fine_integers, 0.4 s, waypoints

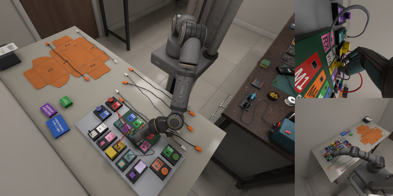R 578 150 45, 7 -72 -69, 100 1 8, 0, tips 13 31 104, 14 49 105, 6 38 53. Base. Camera 747 357 696, -45 -36 -82, -67 74 5
57809,14965,4541,17378,17003,-6583,0,1260,3114,10379,1440,4854,10529,554,3766,5317,0,0,0

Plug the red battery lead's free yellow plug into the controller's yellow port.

57456,15142,3503,17223,16507,-6592,47,1584,4982,9597,1695,2854,9606,554,3766,5306,0,3,1
